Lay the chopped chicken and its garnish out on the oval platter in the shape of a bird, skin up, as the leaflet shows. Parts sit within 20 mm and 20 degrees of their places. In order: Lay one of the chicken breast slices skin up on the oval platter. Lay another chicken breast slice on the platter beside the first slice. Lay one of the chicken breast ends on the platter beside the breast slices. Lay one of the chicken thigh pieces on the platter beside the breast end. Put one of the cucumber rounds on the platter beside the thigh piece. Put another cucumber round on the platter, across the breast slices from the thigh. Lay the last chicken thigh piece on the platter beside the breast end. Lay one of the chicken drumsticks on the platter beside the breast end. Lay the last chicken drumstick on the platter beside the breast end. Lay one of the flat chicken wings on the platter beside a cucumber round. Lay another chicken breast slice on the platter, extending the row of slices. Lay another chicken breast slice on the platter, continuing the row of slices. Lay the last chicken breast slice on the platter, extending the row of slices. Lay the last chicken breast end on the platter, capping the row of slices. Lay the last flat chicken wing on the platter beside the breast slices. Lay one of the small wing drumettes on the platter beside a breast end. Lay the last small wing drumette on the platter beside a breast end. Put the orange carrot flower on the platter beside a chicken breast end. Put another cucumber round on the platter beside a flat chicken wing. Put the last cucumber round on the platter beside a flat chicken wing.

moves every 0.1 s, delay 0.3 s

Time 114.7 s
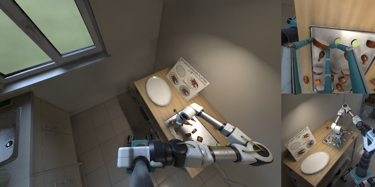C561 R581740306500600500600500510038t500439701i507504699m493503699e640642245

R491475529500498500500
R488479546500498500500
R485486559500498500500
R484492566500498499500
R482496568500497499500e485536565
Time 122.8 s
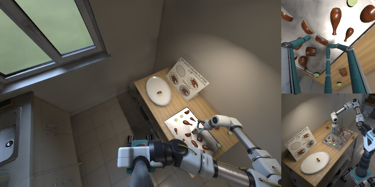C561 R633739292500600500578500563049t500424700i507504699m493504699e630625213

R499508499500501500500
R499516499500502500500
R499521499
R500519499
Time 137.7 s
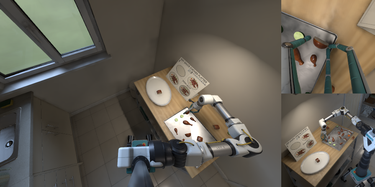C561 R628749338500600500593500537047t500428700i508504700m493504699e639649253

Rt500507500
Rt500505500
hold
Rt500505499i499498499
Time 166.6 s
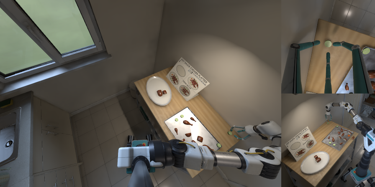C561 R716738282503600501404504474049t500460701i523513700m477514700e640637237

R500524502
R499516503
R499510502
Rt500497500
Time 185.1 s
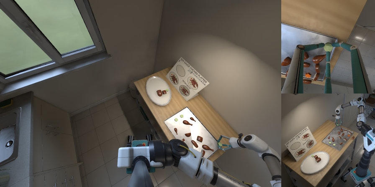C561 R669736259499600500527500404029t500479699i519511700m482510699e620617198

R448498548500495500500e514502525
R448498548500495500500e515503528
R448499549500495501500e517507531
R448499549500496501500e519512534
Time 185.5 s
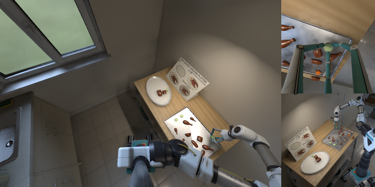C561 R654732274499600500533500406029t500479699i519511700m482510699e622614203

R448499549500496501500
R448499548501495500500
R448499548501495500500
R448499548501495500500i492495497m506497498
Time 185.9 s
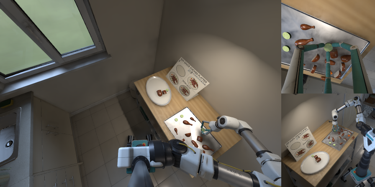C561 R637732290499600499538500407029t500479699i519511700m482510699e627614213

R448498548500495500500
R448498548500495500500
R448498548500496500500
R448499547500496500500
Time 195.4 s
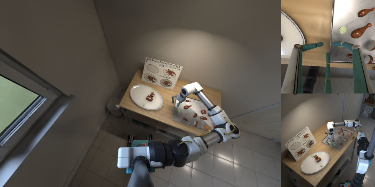C561 R587730349499600500569500427041t500473699i523513699m477513699e637662275

hold
hold
hold
hold
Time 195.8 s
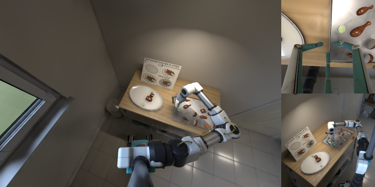C561 R587730349499600500569500427041t500473699i523513699m477513699e636662275

hold
hold
hold
hold
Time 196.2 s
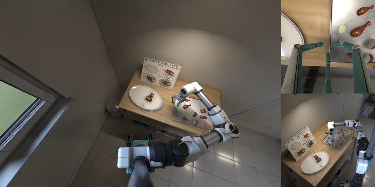C561 R585730349499600500569500427041t500473699i523513699m477513699e634662275

R510499496500504499500
R523499494501507499500
R540500490501510499500
R552500488500511499500
R560501486500511500500
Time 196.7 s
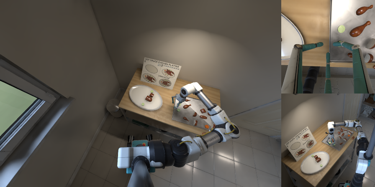C561 R586730349499600500567500426041t500473699i523513699m477513699e634662275

R564500486500511500500
R566501485500511500500
R567500485500511499500
R566500485500511499500
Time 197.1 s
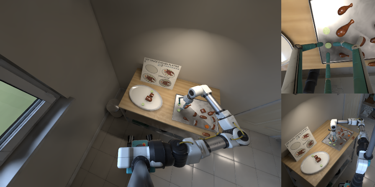C561 R604731345500600500558500418041t500473699i523513699m477513699e638656265

R566500485501511499500
R566500485501511500500
R567501485501511500500
R567502485500511499500
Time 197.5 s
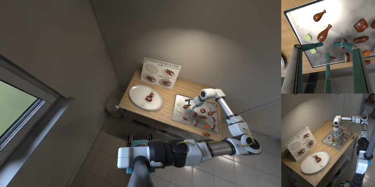C561 R626731341500600499547500412041t500473699i523513699m477513699e639648254

R565503485500511499500
R559506486500511499500
R551510488500511499500
R535513492
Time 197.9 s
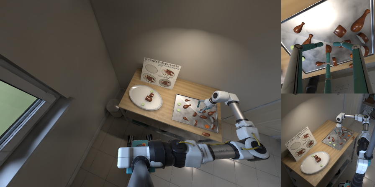C561 R649732337500600500535500406041t500473699i523513699m477513699e639643249

R519514495500504499500
R507510497
hold
hold
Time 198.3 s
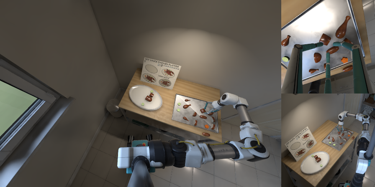C561 R665736333500600500524500403041t500473699i523513699m477513699e639643249

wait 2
Rt500495501i498499501m502499501
hold
Rt500495501
Rt500495501i498499501m502499501
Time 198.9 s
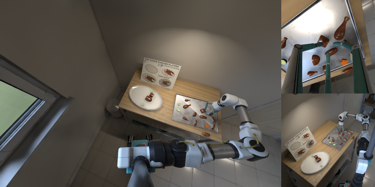C561 R666739333500600500524500403041t500473699i523513699m477513699e639644249

Rt500494501i498499501
Rt500494501i497499500m502499500
Rt500495501i496498500m503498500
Rt500496500i496498499m503498500
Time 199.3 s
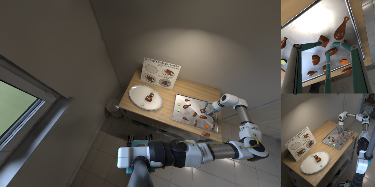C561 R666739333500600500524500403042t500467700i521512700m479512700e639644249

Rt500497500i497498500m503498500
Rt500497499i496498499m503498499
Rt500497500i497498500m504498500
Rt500496500i497498500m503498500
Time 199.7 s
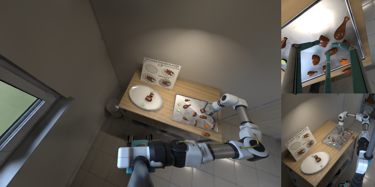C561 R666739333500600500524500403041t500459702i517510701m482510701e639644249

Rt500496500i497498500m503498500
Ri496498499m504498499
R498502499t500495499i497498499m504498499
R498508498t500495499
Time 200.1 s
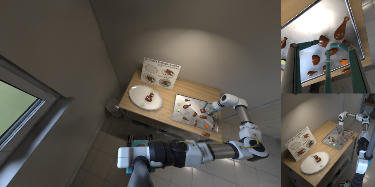C561 R666739333500600500524500403038t500455701i513508700m486508701e639644249

R497515498t500495499
R498519498t500494499
R498519498t500494499
R499516499
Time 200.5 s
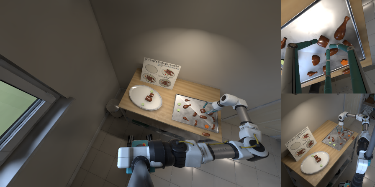C561 R666740333500600500524500403036t500450701i510506700m490506700e639644250

R499511499
hold
hold
R498499499
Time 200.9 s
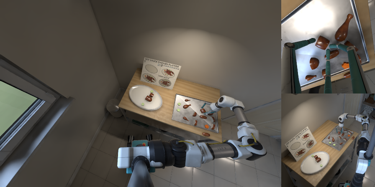C561 R666746333500600500524500403040t500442699i510506700m490506700e639646251

hold
hold
Rt500509500
hold
Rt500509500
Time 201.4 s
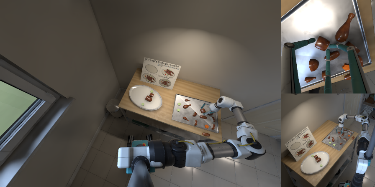C561 R666748333500600500524500403040t500442699i510506700m490506700e639646251

Rt500508500
Rt500507500
Rt500508500
Rt500509499m501498500
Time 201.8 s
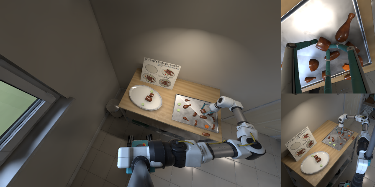C561 R666748333500600500524500403035t500451699i510506700m490506700e639646251

Ri500497500m501497500
Ri499496499m501495499
Ri499494499m501493498
Ri499493499m502492498
hold
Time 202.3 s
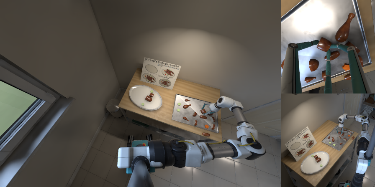C561 R666748333500600500524500403032t500457699i510507700m490507700e639646251

hold
R499492499
R499486499
R499477499
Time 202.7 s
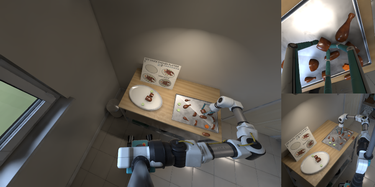C561 R666748333500600500524500403031t500456699i510505700m491505700e639646251

R498473499
R499477499
R499486499
hold
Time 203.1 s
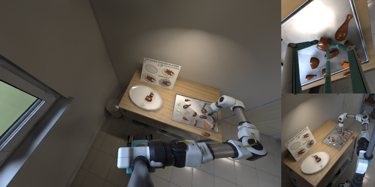C561 R666744333500600500524500403031t500456699i510505700m491505700e639645250

hold
hold
R494488500500498500500
R487478501500495500500
R471474504500493500500e500498496
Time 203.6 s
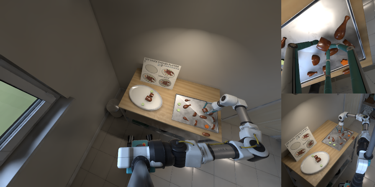C561 R666739333500600500524500403031t500456699i510505700m491505700e639644249

R454477507500492500500e500500496
R440485510500492501500e500503500
R434491511500492500500e501507504
R431496511500491500500e500509508
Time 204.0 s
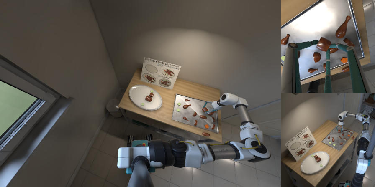C561 R662735333501600500528500404031t500456699i510505700m491505700e639642248

R430497512500491500500
R430499511500491501500
R430499512500491501500
R430499511500491501500
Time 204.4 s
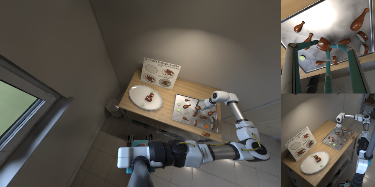C561 R642731337501600500537500407031t500456699i510505700m491505700e639644248

R430498512500491501500
R430498512500492501500
R430498512500492501500
R430498511500491500500
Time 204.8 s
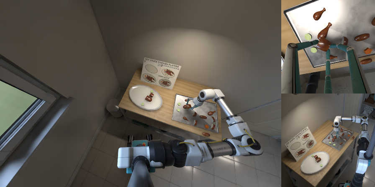C561 R619731341500600500547500412031t500456699i510505700m491505700e639648255

R430498511500491500500
R431498511500491500500
R431499511500491500500
R430499511500491500500
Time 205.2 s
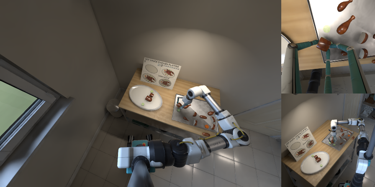C561 R596731345500600500555500417031t500456699i510505700m491505700e637657266

R430499512500491500500
R430498512500491500500
R430498512500492500500
R430498511501492500500
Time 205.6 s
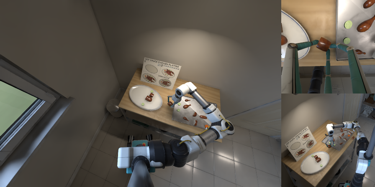C561 R573731349500600500564500423031t500456699i510505700m491505700e630667283

R430499511501491500500
R430499511501491500500e459505545
R432501511500491501500e457497544
R437504510500491501500
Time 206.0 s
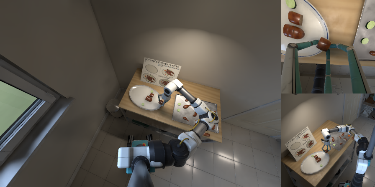C561 R550731353500600500571500429031t500456699i510505700m491505700e618675300

R445509508500492501500
R460516505501493500500
R475522503501495500500
R488526501
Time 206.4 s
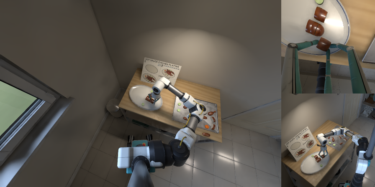C561 R530732357500600500577500436031t500456699i510505700m491505700e603676315

R495528500
R498526499
R499521499
R500513499
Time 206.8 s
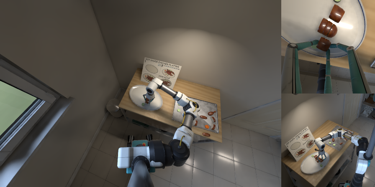C561 R518739359500600500582500443031t500456699i510505700m491505700e596680320

hold
hold
hold
hold
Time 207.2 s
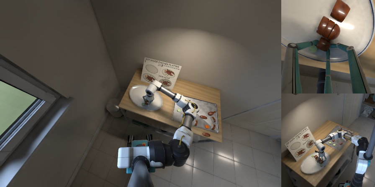C561 R517747359500600500582500443031t500456699i510505700m491505700e596683319

Rt500491500i499501499m500501500
hold
Rt500491500
Rt500491500
Rt500494500m500499500
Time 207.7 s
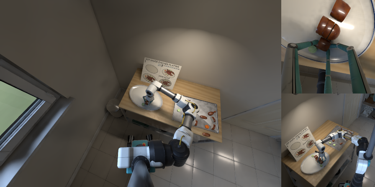C561 R518747359500600500582500443032t500454699i510505700m491505699e596683318

Rt500497500i501500501
hold
Rt500501500
Ri500499500
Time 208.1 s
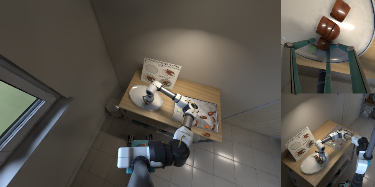C561 R517747359500600500582500443040t500441699i509506699m491506700e596683318

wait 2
R499488498
R502476498
R513465496500503500500
R527462494500505500500
R543469492500508500500
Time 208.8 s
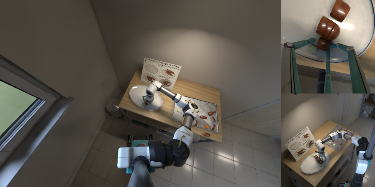C561 R517746359500600500582500443040t500442699i510505700m491505699e596683319

R556479491500509499500
R563490490499510499500
R566495490499511500500
R566498490499511500500
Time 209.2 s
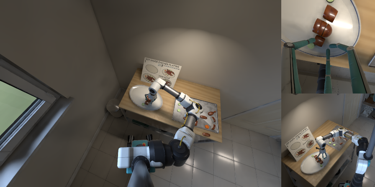C561 R525735358500600501579501439040t500442699i510505700m491505699e603678316

R567498490500511500500
R566499490500510499500
R567498491500510499500
R566499491500510499500
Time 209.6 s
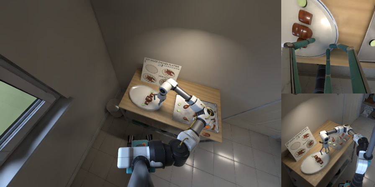C561 R547733355500600500571500430040t500442699i510505700m491505699e617673303

R567498491500511500500
R566498491500511500500
R567498490500511500500
R567499490500510499500
